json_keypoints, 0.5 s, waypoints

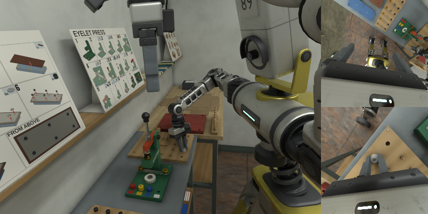R 262 -368 854, -12 17 -98, 81 59 0, 20. L 376 147 1347, 0 0 -100, 0 -100 0, 110. Base. Camera 369 530 1429, -1 -94 -35, -100 4 -8
{"right": {"points": [277.0, -388.8, 971.6, 245.7, -380.2, 854.3, 278.4, -356.4, 854.3]}, "left": {"points": [376.0, 147.3, 1467.1, 376.2, 82.2, 1347.2, 376.1, 212.2, 1347.1]}, "base": [0.0, 0.0, 0.000]}

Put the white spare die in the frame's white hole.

{"right": {"points": [281.5, -360.1, 993.4, 264.3, -339.1, 876.0, 283.7, -333.0, 876.0]}, "base": [0.1, -0.1, 0.000]}
